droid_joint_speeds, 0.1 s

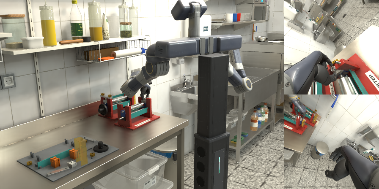R joints 100 53 -33 116 74 -115 -13, 282 -461 361, 0 0 -100, 100 0 0, 39, tips 15 20 125, 21 74 125, 4 75 126, -12 74 122, -28 76 109. L joints 1 60 -55 51 59 -57 -40, 617 -72 164, 18 6 -98, -31 95 0, 15, tips 15 -26 124, 15 -68 125, 6 -43 73, -10 -40 65, -22 -39 59. Torso joints 785. Base. Camera -1162 1144 768, 80 -54 -26, -56 -83 -3

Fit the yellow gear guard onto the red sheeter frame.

[0.00, 0.00, 0.00, 0.00, 0.00, 0.00, 0.00, 0.59, 0.000, 0.000, 0.000, 0.000, 0.000, 0.000, 0.000, 0.000, 0.000, 0.000, 0.000, 0.000, 0.000, 0.000, 0.000, 0.02, 0.06, 0.02, 0.10, -0.02, -0.11, 0.08, 0.85, 0.000, 0.000, 0.000, 0.000, 0.000, 0.000, 0.000, 0.000, 0.000, 0.000, 0.000, 0.000, 0.000, 0.000, 0.000, 0.000, 0.000, 0.000, 0.00]
